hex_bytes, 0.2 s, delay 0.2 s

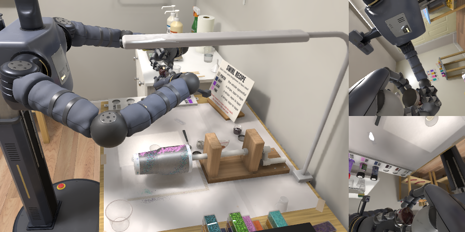R -17 499 1030, -18 -16 97, -52 85 4, 30, tips 6 23 123, 24 65 125, 7 70 126, -10 42 56, -22 41 51. L -26 488 1063, 16 16 -97, 93 30 20, 32, tips 17 -23 124, 23 -72 126, 7 -69 125, -10 -43 56, -22 -41 51. Base. Camera 811, 2 56 83, 100 -3 0

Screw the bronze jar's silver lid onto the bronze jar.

8008008008008008006618157D57F97F58168007FD8148078018057EC7F48038248008008008007F5803D7482C80A80C8037F080980080E803800800800800800800800800800
